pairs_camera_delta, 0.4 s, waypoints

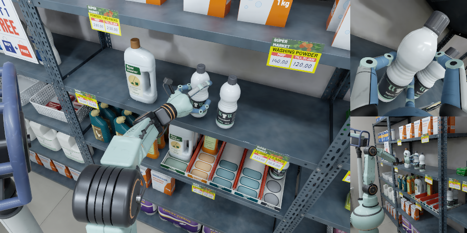R 92 -97 907, 70 -51 50, 71 46 -53, 77, tips 0 -36 147, 40 32 147, -41 31 147. Base. Camera 1071, 0 -72 -69

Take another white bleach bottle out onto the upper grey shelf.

position x=+0 y=+10 z=+9 rotation rx=+0.1 ry=+0.0 rz=-0.2 grip=-15 thumb thumb_x=+0 thumb_y=+27 thumb_z=-9 index index_x=-9 index_y=-17 index_z=-1 middle middle_x=+11 middle_y=-16 middle_z=-2 | base forward=+0 left=+0 turn_left=+0.0
